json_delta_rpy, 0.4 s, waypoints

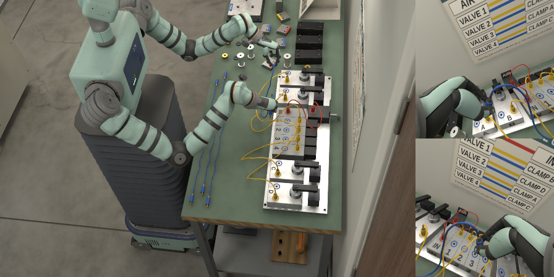R 545 -6 208, 7 35 -93, 99 -13 2, 2, tips 13 28 105, 13 50 106, 5 38 53. L 533 226 208, 12 -35 -93, -97 -23 -4, 2, tips 13 -30 104, 13 -52 105, 5 -37 54. Base. Camera 687 -1132 1615, -20 56 -80, 98 16 -13

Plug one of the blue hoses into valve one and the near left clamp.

{"right": {"position": {"x": 51.2, "y": 64.1, "z": -28.2}, "rotation": {"roll": 16.1, "pitch": -1.7, "yaw": -1.7}, "grip": 0.00, "thumb": {"thumb_x": 1.9, "thumb_y": 11.8, "thumb_z": -4.1}, "index": {"index_x": 2.0, "index_y": -11.2, "index_z": -3.6}, "middle": {"middle_x": -0.1, "middle_y": 0.1, "middle_z": 0.2}}, "left": {"position": {"x": 47.0, "y": -27.3, "z": -29.1}, "rotation": {"roll": -15.4, "pitch": -2.4, "yaw": 3.1}, "grip": 0.00, "thumb": {"thumb_x": 1.0, "thumb_y": -9.1, "thumb_z": -3.0}, "index": {"index_x": 1.3, "index_y": 9.9, "index_z": -2.8}, "middle": {"middle_x": 0.0, "middle_y": 0.0, "middle_z": -1.1}}}
